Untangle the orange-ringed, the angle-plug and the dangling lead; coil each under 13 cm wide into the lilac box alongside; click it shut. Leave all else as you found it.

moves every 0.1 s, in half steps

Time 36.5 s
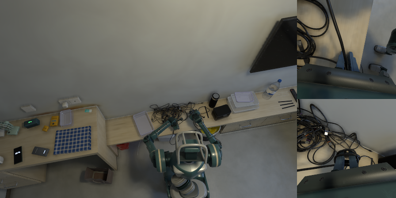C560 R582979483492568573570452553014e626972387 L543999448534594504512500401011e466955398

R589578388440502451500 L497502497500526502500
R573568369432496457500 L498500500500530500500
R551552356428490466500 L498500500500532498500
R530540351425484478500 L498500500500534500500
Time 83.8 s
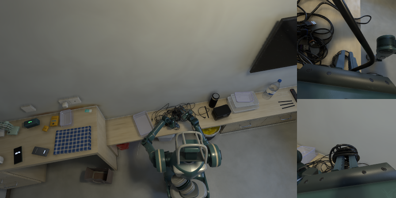C560 R546949480440512579577480561014e610980379 L544997450563577493503489401012e463957394

L504488509512502493500
hold
hold
hold
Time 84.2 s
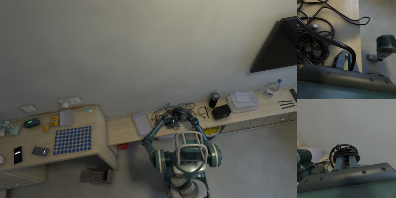C560 R543949479436511576574482565014e612979380 L544995451565575496502493400011e462958394

hold
L500500500
hold
hold
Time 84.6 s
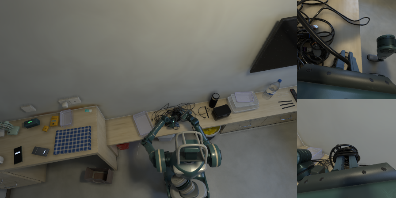C560 R543949479436512576574482565014e612979380 L544995451566575497502494400011e462958393

hold
L500500500500500500513
hold
hold
hold
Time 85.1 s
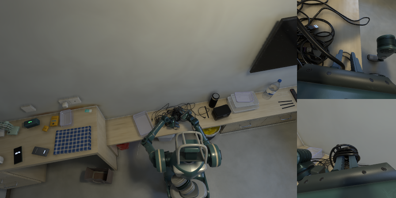C560 R543949479436512576574482565014e612979380 L544995451566575497502494400024e462958393

hold
hold
hold
R549520545506526475500 L495518486508490502500
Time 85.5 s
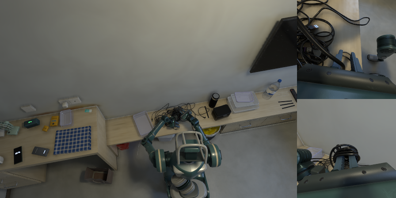C560 R543949479436512576574482565014e612979380 L544995451566575497502494400024e462958393

R600546582510550451500 L494534474513482507500
R624574573499558436500e485500503 L494534474505482530500
R628588539483554434500 L495522486496484552500
R637594504467548430500 L494514492494488552500
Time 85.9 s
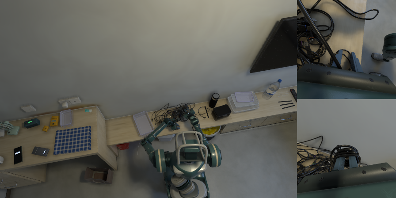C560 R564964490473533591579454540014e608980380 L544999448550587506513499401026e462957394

R632596474454538433500 L491510494497496536500
R625590442443526437500 L491508494499508520500
R611584414433516445500 L493506496501518506497
R593572387424506457500 L493506496500526500496
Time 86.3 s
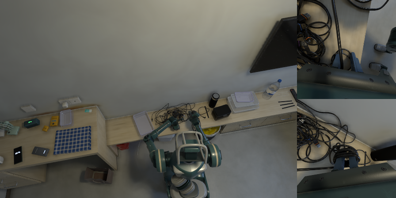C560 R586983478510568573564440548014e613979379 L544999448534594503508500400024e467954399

R571558377423498469500 L490506498500528498500
R544538402439494481500 L490506500500522498500
R522520435459496490500 L490506500500514500500
R509510453472496497500 L492506500502508500500
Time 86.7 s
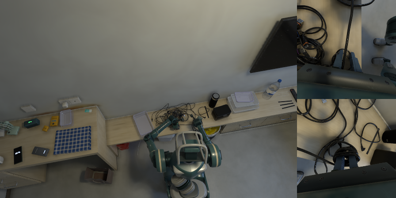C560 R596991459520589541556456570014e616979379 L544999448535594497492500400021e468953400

R506510456474496498500 L494506501502508500500
R506510458476494498500e519494505 L494506501500508500503
R503506464478494499500e562476523 L491506502500508502500
R501506463478492499500e626434551 L491506502500508502500
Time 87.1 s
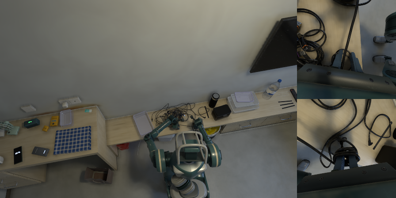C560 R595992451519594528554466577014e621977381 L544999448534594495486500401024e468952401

R503510437465492502500e637414556 L491506502500512500500
R501514403449492506500e610414545 L494506501500518500500
R491510385438490510500e576430533 L491506502500522502500
R475502375432486517500e547446526 L493506502501518502500
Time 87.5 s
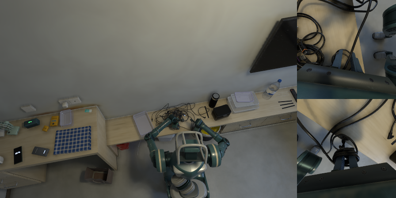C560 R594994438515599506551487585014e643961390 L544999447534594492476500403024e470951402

R454492367428484524500e522468518 L496506501500514500500
R431482368426484534500e508478516 L496506501500512500497
R415472375428486542500e503480521 L496506501500510500500
R399464389434490552500e499480522 L498506501502510500500
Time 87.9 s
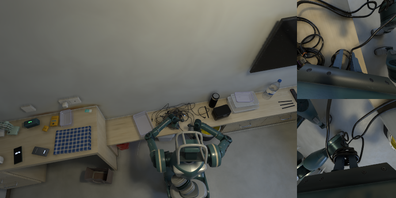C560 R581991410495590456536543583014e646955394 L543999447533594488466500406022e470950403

R385448404440494562500e493486521 L498506501502510500500
R375428431450502570500e480508507 L497506503500508500500
R371414456459510576500e469534491 L495504503498506493500
R369404489472520582500 L495504503489504471503
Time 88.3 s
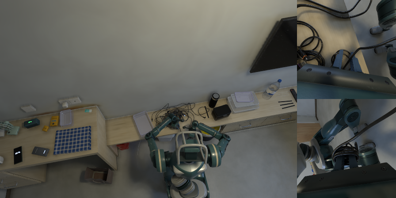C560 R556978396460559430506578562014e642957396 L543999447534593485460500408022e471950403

R382402513483526580500 L497502503481500452500
R426432515492520551500 L495502503484500463497
R471470508497510522500 L498504501494500484500
hold
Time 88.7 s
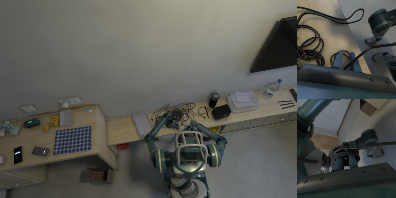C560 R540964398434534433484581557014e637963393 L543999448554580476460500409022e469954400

hold
R499500498
R499500498500500502500
hold
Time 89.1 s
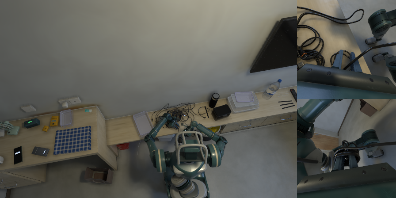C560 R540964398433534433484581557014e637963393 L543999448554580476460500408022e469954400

hold
hold
R462452536503522530500 L500506502502492500500
R428404575509544558500 L500504500501486502500
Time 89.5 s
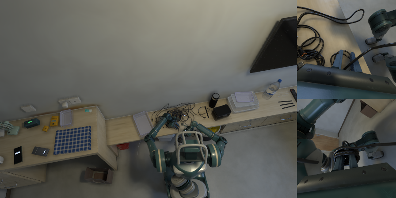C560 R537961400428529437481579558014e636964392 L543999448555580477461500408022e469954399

R427386606517560564500 L500506500500488502500
R448396623522568555500 L500506500500492500503
R471414637527572543500 L500506500500492500500
R489428648529576532500 L500506498500492500497
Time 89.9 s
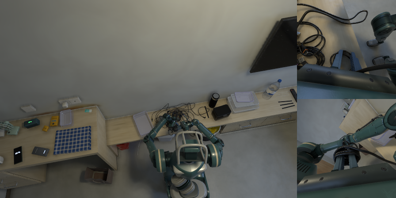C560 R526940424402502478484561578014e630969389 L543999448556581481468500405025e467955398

R509448657530580520500 L500506498500494500500
R524468656529582509500e507496504 L502506499500494500490
R537492647527578498500 L502506499500492500500
R546504634525572490500 L500506498502490500509
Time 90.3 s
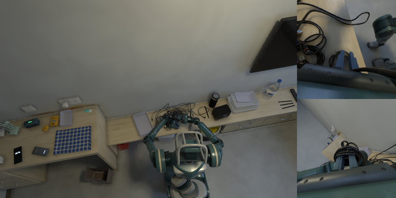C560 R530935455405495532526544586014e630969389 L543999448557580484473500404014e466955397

R556516627523570481500e458524486 L497508497501490502500
R565536623517570471500e423542471 L499510498502490500500
R578568613509572463500e410546462 L500506498502492500500
R593584601503572453500e414538465 L500506498500492500500
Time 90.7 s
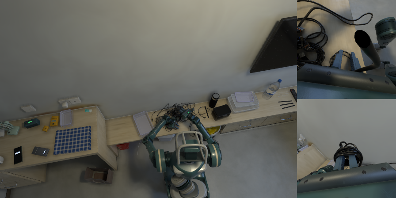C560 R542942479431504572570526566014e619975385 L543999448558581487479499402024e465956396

R607596584495568443500e425528470 L499506496502492500500
R619602560485562435500e447514481 L497506495502492499500
R628602531476552430500e487502495 L496510493505496512500
R631604501464542429500e517496504 L496514493511500538500
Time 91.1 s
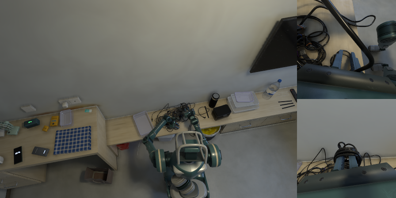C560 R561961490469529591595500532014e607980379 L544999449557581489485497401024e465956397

R633602470450532432500 L496512493513504548500
R625594442439520438500 L492510492511506529500
R600574436441510453500 L491508494508506510500
R558538465465504473500
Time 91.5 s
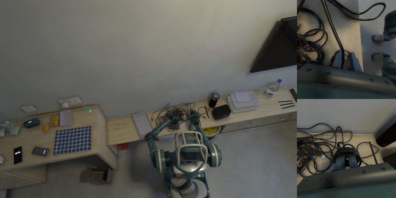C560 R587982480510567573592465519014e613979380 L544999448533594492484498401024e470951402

R516514485 L496506499505502497500
hold
hold
R500502500
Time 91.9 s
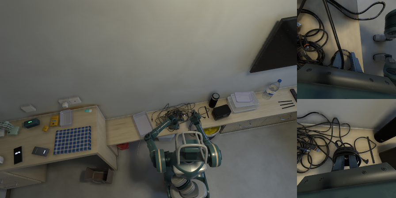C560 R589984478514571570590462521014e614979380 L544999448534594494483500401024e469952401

hold
hold
hold
hold
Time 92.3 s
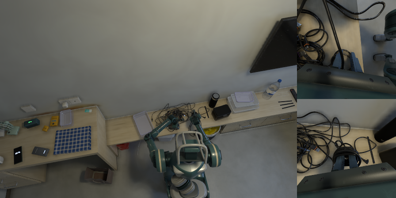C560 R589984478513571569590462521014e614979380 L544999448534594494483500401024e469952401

R511486488511506497500 L494506499500500500491
R520472476522512495500
R526464469529514492500
R530464470529514492500 L496506501
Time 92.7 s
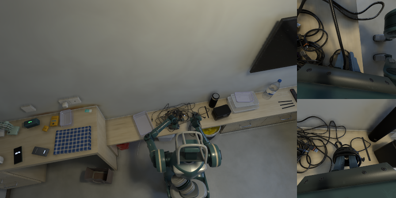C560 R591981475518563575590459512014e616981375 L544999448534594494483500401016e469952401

R530462468531516493500
R532460471529516492500
R532460471529514492500
R534460469527512492500
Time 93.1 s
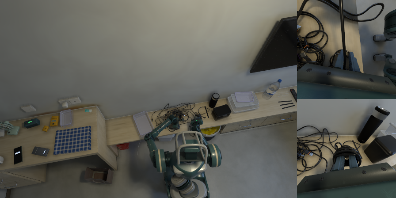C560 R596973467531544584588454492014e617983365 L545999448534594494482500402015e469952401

R537458468527512492500
R539456468527514492500
R540456469525514492500 L481510502500498502500
R540458471522512493500
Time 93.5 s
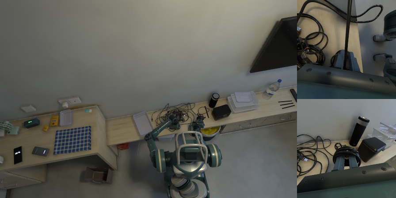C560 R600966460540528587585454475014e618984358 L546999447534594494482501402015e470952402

R531470481516508494500
hold
hold
hold
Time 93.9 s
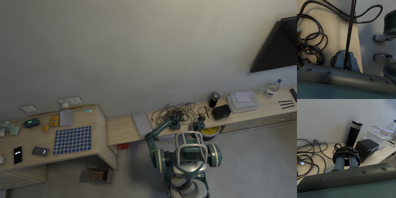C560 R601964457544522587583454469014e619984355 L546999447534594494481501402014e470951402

hold
R500498500500500500500 L500500500500500500500
hold
R504498501
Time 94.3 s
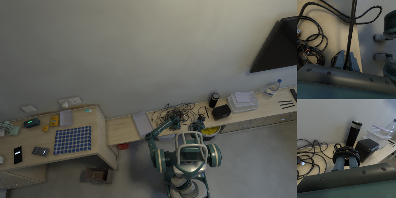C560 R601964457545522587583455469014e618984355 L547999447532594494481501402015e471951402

hold
hold
L500500500500500500500
hold
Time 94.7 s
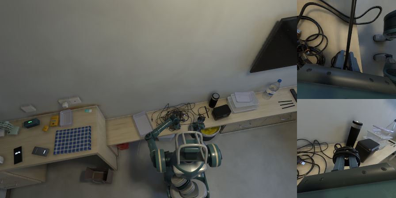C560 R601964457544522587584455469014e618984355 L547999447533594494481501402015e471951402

hold
hold
hold
L500500500
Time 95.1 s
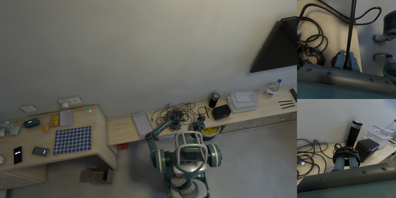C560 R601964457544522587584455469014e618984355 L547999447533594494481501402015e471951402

hold
hold
hold
L500500500
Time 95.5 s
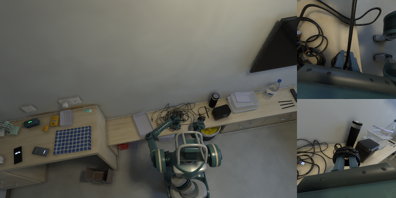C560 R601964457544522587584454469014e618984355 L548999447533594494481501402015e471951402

hold
hold
hold
hold
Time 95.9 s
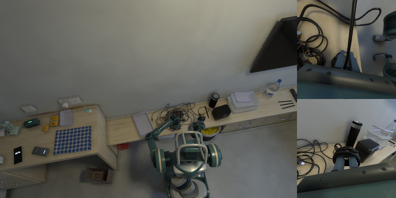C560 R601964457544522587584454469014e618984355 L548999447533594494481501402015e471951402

Re509498504
Re523494514
Re536490523
R498500500e530490522 L500500500500500500521
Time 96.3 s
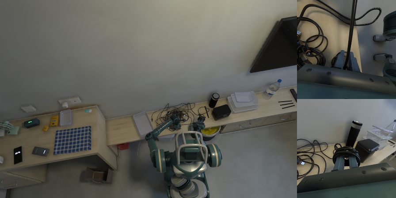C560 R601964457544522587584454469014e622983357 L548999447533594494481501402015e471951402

R486504499500500500500e500498508
R478510499e482504500
R482508500e484504498
Re494502499 L500500500
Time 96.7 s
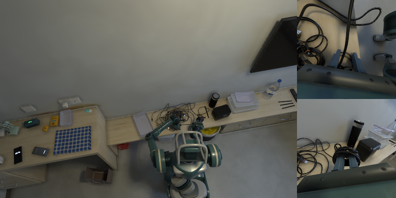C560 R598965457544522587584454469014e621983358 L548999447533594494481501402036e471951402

hold
R500500500
hold
hold
R502500500
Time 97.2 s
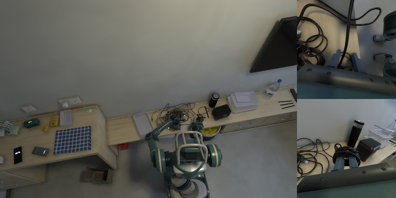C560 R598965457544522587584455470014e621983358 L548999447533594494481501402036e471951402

R506502499
R508504500498502501500
R511506498
R511506498497502503500
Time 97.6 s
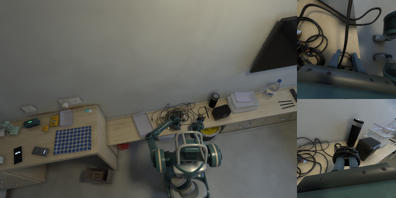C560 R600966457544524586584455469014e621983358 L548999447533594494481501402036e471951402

R511506498497502503500
R510504500497502503500
R513506499495502503500
R513506499
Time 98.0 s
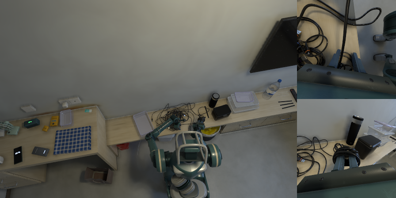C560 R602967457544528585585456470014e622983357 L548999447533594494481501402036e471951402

R513506499498502501500
R513506499497502503500
R513506499495502503500
R513504499495502503500
